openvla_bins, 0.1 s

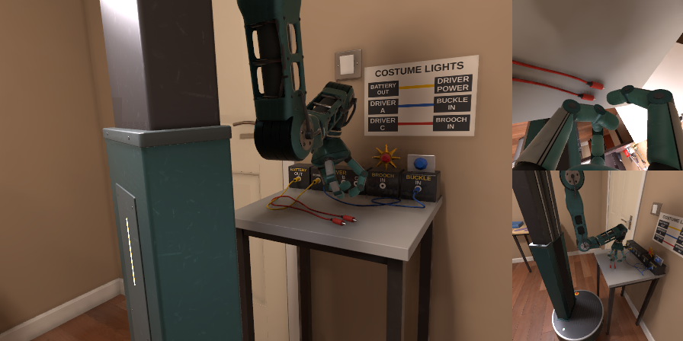R 208 69 821, 24 95 -22, 53 -31 -78, 29, tips 0 21 115, 20 12 136, -21 12 136. Base. Camera 273, -5 -98 -18

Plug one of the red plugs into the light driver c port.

128 128 128 128 128 128 60 128 129 127 128 128 128 128 128 128 128 128 128
